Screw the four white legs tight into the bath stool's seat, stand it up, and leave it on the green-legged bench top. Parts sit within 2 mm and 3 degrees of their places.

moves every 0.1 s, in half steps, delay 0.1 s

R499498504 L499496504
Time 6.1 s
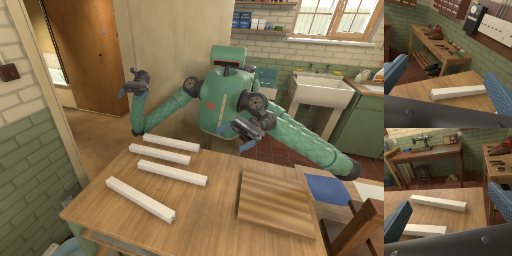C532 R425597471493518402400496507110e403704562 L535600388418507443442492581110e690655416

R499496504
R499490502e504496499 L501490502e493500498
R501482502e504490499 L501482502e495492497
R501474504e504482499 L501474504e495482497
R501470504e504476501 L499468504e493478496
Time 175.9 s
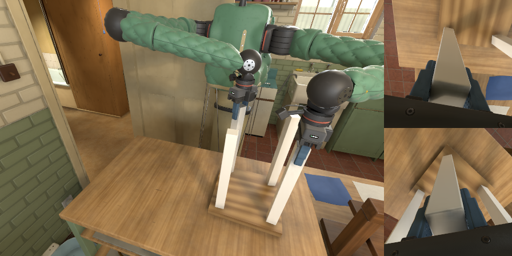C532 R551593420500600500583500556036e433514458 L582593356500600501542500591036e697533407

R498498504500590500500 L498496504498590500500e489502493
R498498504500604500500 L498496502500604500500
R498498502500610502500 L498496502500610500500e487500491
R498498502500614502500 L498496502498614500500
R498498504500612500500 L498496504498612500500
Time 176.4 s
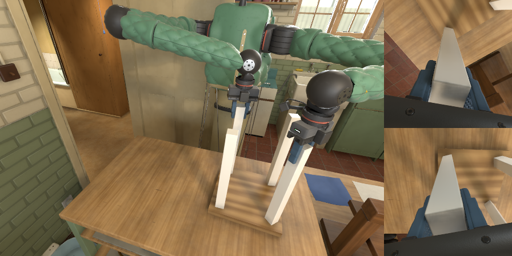C532 R551593420500600500598500482036e433511458 L581593356500600501594500535036e697533407

R498498504500610500500e504508498 L498496502498610500500e489500493
R498498504500612500500e506498497 L498496502498612500500
R498498504500614500500 L498496502498614500500
R500498504500612500500 L498496504498612500500
R500498502500614500500e508498495 L498496502498614502500e489502495
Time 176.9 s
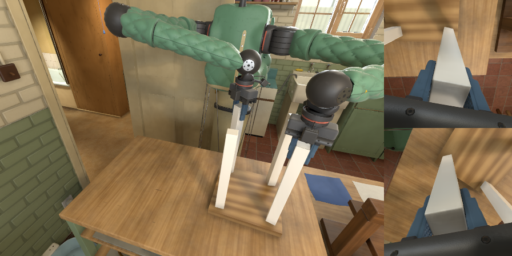C532 R551593420500600500537500407036e434510458 L581593356500600500580500440036e697532407

R498498502500614500500 L498496502500614502500
R498498504500614500500 L498496502500614502500
R498498504500612500500e508498495 L496496504498610502500e491502493
R498498502500614500500 L496496504500614502500
R500498502500614500500 L498496504500614502500
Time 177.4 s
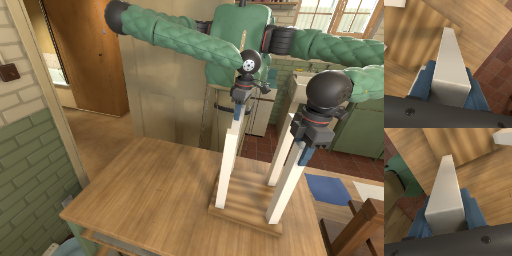C532 R551593420500600500441500419036e434507458 L582593356500600500491500400036e697532407

R500498502500612500500e508496495 L498496504500612502500e493504493
R500498502500614500500 L498496502500614502500
R498498504500612500500 L496496502500612500500
R498498504500614500500e508494497 L498496504500614500500e487502495
R498498502500612500500 L498496504500612502500
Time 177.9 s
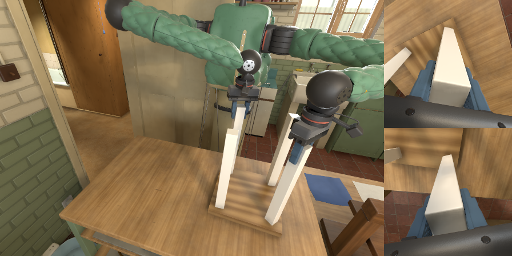C532 R551593420500600500400500508036e435504458 L581593356500600500410500456036e697532407

R500498502500606500500 L498496504500606502500
R500498502498596500500 L498496504500596500500e487502491
R498498502498564500500 L498496504500564500500
hold
L498496504500506500500
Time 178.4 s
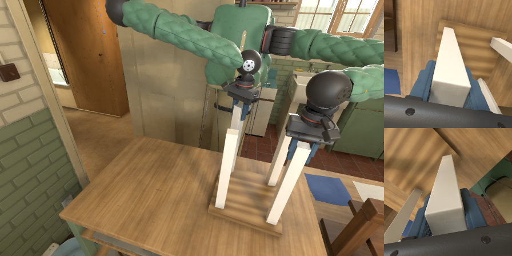C532 R551593420500600500441500581036e436501458 L581593356500600500408500539036e697531407

R498498502498500500500
hold
R498498504500500500500
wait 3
R498498504500500500500
hold
hold
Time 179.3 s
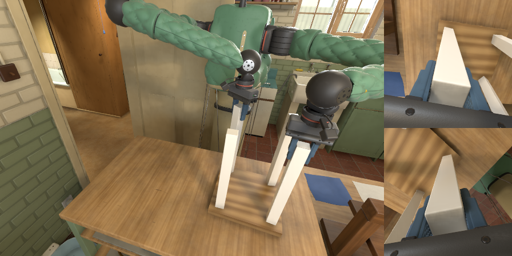C532 R551593420500600500444500583036e436501458 L581593356500600500409500541036e697531407

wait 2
R498498502500492500524 L498496502500492500524
R500498502500478500500 L500496502500480500500
R500498502500454500500 L500496504500454500500
R500498502498430500500 L498498504500430500500
R500498504498408500500 L498498504500408500500e487504491
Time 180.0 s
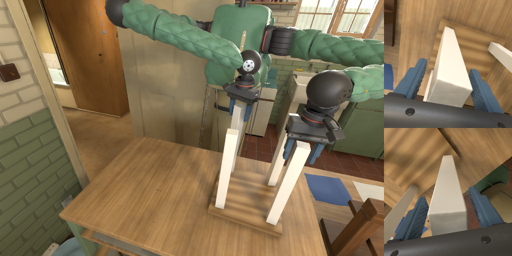C532 R551593420500600500426500567060e436502458 L582593356500600500402500519060e697531407

R498498504500394500500 L498496504500394500500
R498498504500388500500e498520496 L498494504500390500500
R498496504500390500500 L498496504500390500500
R500496504500388500500 L498496502500386500500e487502491
R500498504500388500500 L500498502500388500500
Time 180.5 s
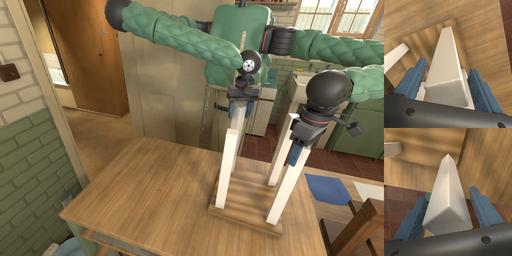C532 R551593420500600500402500479060e435505458 L581593356500600500427500431060e697532407

R498498502500386500500 L500496502500386500500
R498498504500386500500 L498498504500386500500e491504493
R498496504500386498500e500520498 L498496504500386500500
R498498504500388498500 L498496504500388500500
R498496502500388500500 L498494504500388500500
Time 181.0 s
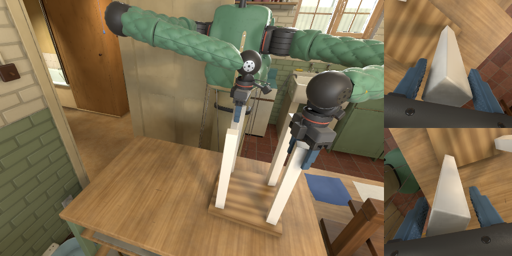C532 R551593420500600501467501406060e434509458 L582593356500600500521500402060e698532407

R498498504500386500500 L498498504500388500500
R500496504500386500500e502516496 L498496502500386500500e485504493
R498498504500386500500 L500498502500386500500
R498498504500388500500 L498496504500386500500
R498498504500388500500e502516496 L499498506500386500500e489506493
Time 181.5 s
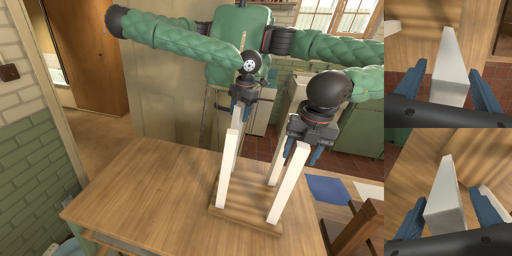C532 R551593420500600501563501423060e434511458 L582593356500600500594500466060e697532407

R500496502500388500500 L498496504500388500500
R500496502500386500500 L498494502500388500500
R498498504500386500500e504514496 L498496504500386500500e491504491
R498498504500392500500 L498496504500392500500
R498498504500400500500 L498496504500400500500
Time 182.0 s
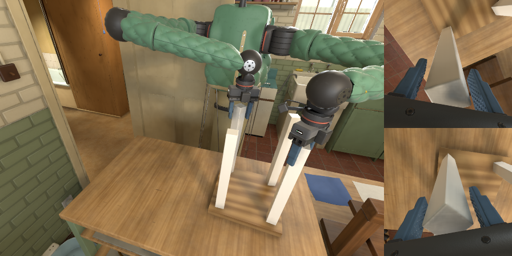C532 R551593420499600500599501513060e433513458 L581593356500600500578500562060e697533407

R498498504500422498460 L500496504500422500460
R500496502500454498460 L498496502500454500460
R500496504500482500460 L498496502500482500460
R500498504500498500500 L498498504500498500461e487498491
R498498504500514500461 L500498504498514500500
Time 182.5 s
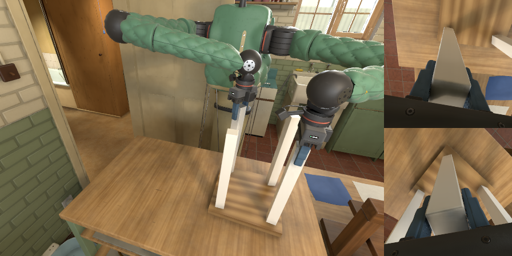C532 R551593420500600500582500557035e433515458 L582593356500600501541500591036e697533407

R498498502498548500500e508500495 L498498504500548500500
R498498502500580500500 L498498502500580500500
R498498502500602500500 L498498502500602500500
R498498504498610500500e510498495 L498498502500610500500e491504491
R498498504500612500500 L498498504500612500500
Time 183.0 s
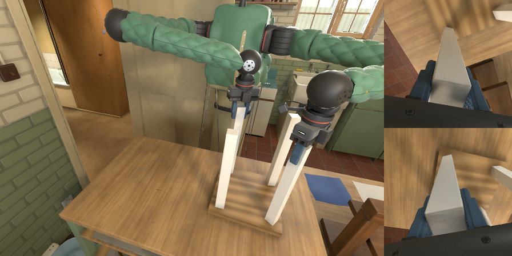C532 R551593420500600500600500500036e433514458 L582593356500600500586500552036e697533407

R498498504500612500500 L498498504498612500500
R498498504500614500500e508498495 L498498504498614500500e491502491
R500498504500612500500 L498498502500614500500
R500498502500610500500 L498498502500610500500
R498498502500612500500 L498498504498610500500e493502495
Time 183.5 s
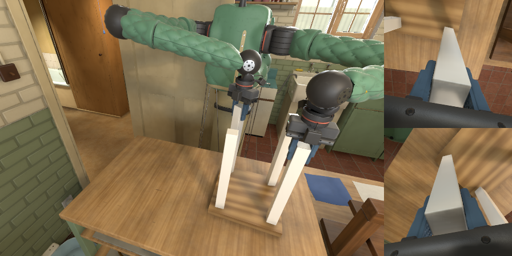C532 R551593420500600500553500415036e433511458 L581593356500600500589500454036e697532407

R498498504500612500500e506496497 L498498504498612500500
R500498504500612500500 L498498502498612500500
R500498502500612500500 L498498502500614500500
R500498502500614500500e508498495 L500498502500614500500e491504495
R500498502500612500500 L500498504498610500500
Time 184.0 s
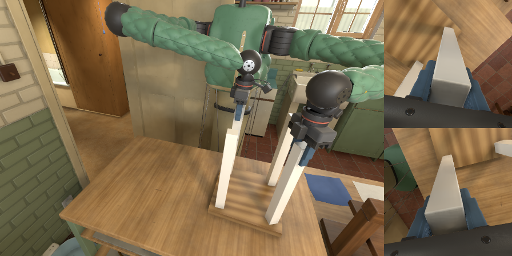C532 R551593420500600500456500410036e434509458 L581593356500600500508500400036e697532407

R500498502500610500500 L498498504498610500500
R500498502500610500500e506496497 L498498502500612500500e487502495
R498498502500612500500 L498498502500612500500
R498498502500612500500 L500498502500610502500
R500498502500610500500e504494498 L500498502500610500500e492502497
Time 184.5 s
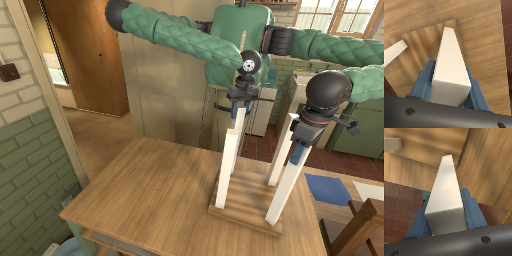C532 R551594420500600500401500490036e435506458 L581593356500600500420500440036e697532407

R500498502500614500500 L498498502500614500500
R500498502500608500500 L498498504500608500500
R498498502500602500500 L498498504500602500500e493502495
R498498502500578500500 L498498502500578500500
R498498502498540500500 L498498502500540500500
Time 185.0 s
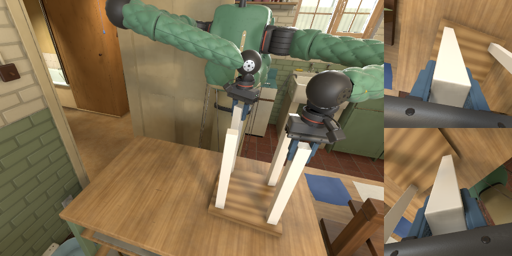C532 R551594420500600500434500576036e436502458 L582594356500600500405500531036e697532407

hold
L498498504500502500500
R498498502500500500500
hold
hold
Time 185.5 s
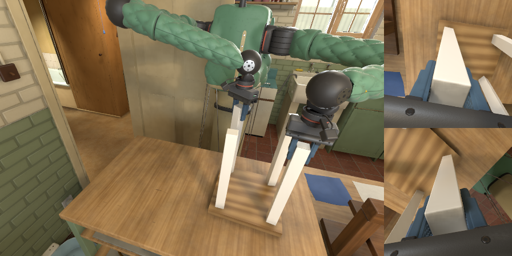C532 R551594420500600500444500583036e436502458 L582594356500600500409500541036e697532407

R498498502500490500524 L498498502500492500524
R498498502500478500500 L498498502500480500500
R498498502500454500500e502512496 L498498502500454500500
R500498504500430500500 L498498504500428500500
R500498504498408500500 L500494504500408500500e489502493
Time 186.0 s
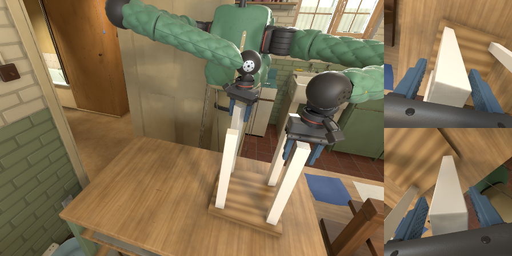C532 R551594420500600500431500572060e436502458 L581594356500600500403500526060e697532407

R501498506500392498500 L500494504500394500500
R499496506500386498500 L498494504500386500500e491498493
R498498504500386500500e500524496 L499498506500386500500
R498496502498388500500 L498494502500388500500
R500496502500388500500 L498496502500386500500
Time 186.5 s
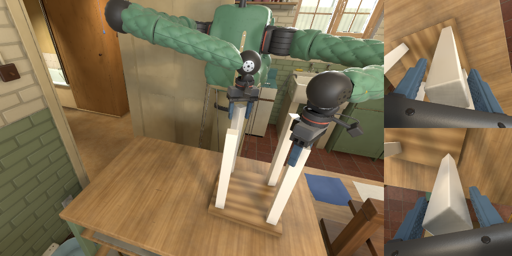C532 R551594420500600500402500478060e435506458 L582594356500600500428500431060e698531407

R498500504500388500500e500520496 L498498504500386500500
R498498504500388500500 L498498504500388500500e487502491
R498496504500388500500 L500496504500390500500
R498496504500388500500 L498496504500388500500
R498498504500386498500 L498498504500386500500
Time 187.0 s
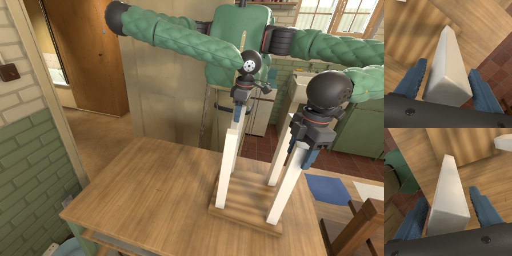C532 R551594420500600501458500409060e434508458 L582594356500600500510500401060e698532407

R498498502500386498500e502518496 L498496502500386500500e489504489
R498498502500390500500 L498496502500390500500
R500496504500388500500 L498496502500388500500
R500498504500386500500 L500498504500386500500e487504491
R498498504500388500500 L500496504500388500500
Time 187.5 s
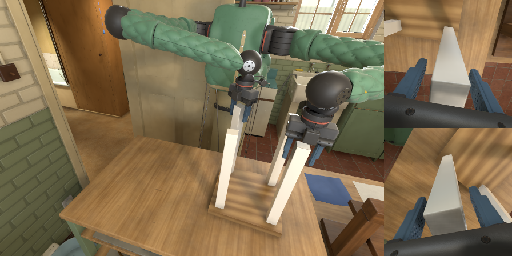C532 R551594420500600501564501423060e434512458 L581594356500600500594500467060e697533407

R498498504500390500500e504512496 L498494504500390500500
R498496504500390500500 L498496504500390500500
R500496502498386500500 L498496504500386500500e487504491
R498498502500390500500 L498498504500390500500
R498498504500402500500e504514496 L498496502500402500500
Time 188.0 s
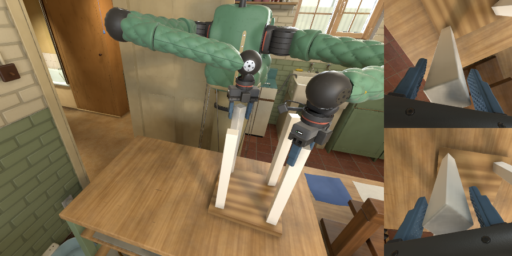C532 R551594420499600500599501513060e433514458 L582594356500600500578500562060e697533407

R498498504500420500460 L498496504500420500460
R500498504500452500460 L498496504500454500460
R500498504500482500460 L498498504500482500460
R500496504500500500460 L498496502500498500460
R498496502500514500490 L498496504500514500500
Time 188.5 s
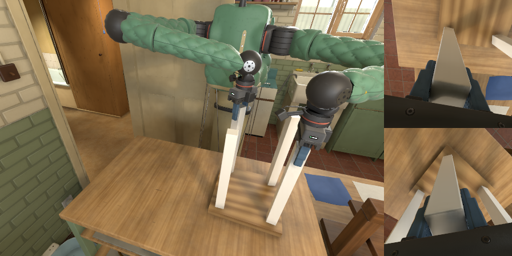C532 R551594420500600500582500557036e433515457 L582594356500600500541500591036e697533407

R498496502500548500490 L498496504500548500500
R498496502498580500490e506498497 L498496504500580500500e487500495
R498496504498602500500 L498496502500602500500
R498496504498610500500 L498496502500610500500
R498496502500612500500e508498495 L498496504500612500500e491502491
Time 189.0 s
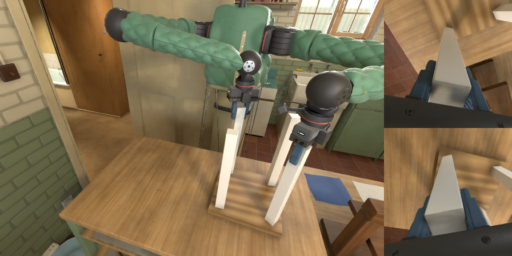C532 R551594420500600500600500500036e433514458 L581594356500600500586500551036e697533407

R498496502500610500500 L498496504500612500500
R498496504500612500500 L500496504500612500500
R498496504500612500500 L498496502500610500500e487502491
R500496502500612500500 L498496502500612500500
R500496502500612502500e508492495 L498496504500614500500
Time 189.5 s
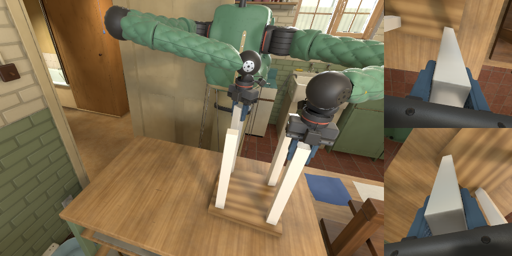C532 R551594420500600500553500415036e433512458 L581594356500600500589500455036e697533407

R500496504500612500500 L500496504500612500500e493500495
R498496504500614500500 L500496502500612500500
R498496504500612500500 L498496502500612500500
R500496502500614500500 L498496504500614500500e487504491
R500496502500614500500 L498496504500614500500
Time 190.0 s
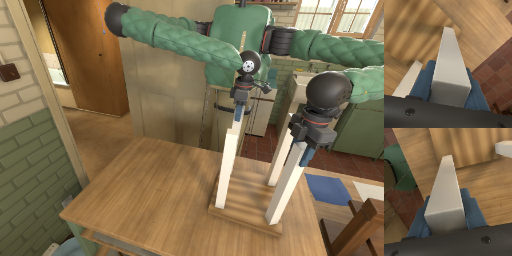C532 R551594420500600500456500410036e434510458 L581594356500600500508500400036e697532407

R500496502500612500500e508494495 L498496504500612500500
R498496502500614500500 L498496502500614500500
R500496502500614500500 L498496502500614500500
R500496502500612500500e506492497 L500496504500612500500e491502495
R498496502500612500500 L498496504500612500500
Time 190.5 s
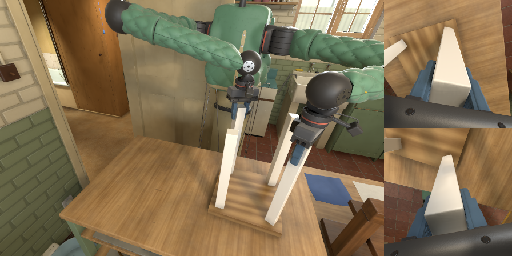C532 R551594420500600500400500490036e435507458 L581594356500600500420500440036e697532407

R498496502500612500500 L498496502500612500500
R498496502500608500500 L498496502500608500500e487502491
R498496502500604500500 L500496502500604500500
R498496502500578500500 L498496504500578500500
R500496502500542500500 L498496504500542500500
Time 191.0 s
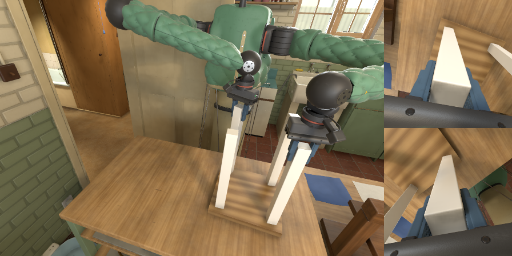C532 R551594420500600500435500576036e436503458 L582594356500600500405500531036e697532407

hold
L498496502500502500500
hold
hold
R498496502500492500524 L498496504500492500524
R498496502500480500500 L498496504500480500500
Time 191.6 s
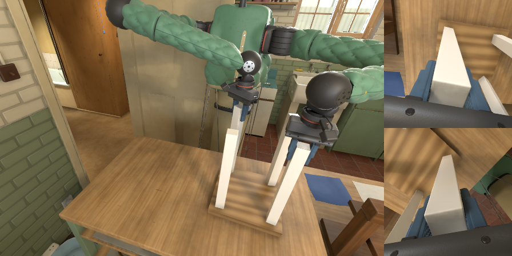C532 R551594420500600500443500582036e436503458 L581594356500600500409500541036e697532407

R498496502500454498500e504512496 L498496502500454500500e493500491
R498496502500428498500 L498496502500430500500
R498498504498406500500 L498496504500406500500
R499498506498394500500 L501498506500394500500e489506493
R501496506500388500500 L500496504500390500500
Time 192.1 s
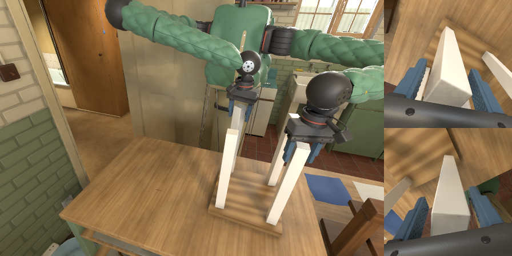C532 R551594419501600500411500547060e435504458 L581594356500600500400500494060e697532407

R500496504500388500500 L500494504500388500500
R500498504500388500500e500518496 L498496504500388500500e487504493
R498498502500388500500 L498496502500388500500
R498498502500386500500 L498496502500386500500
R498498504500388500500 L498498504500386500500e487504491
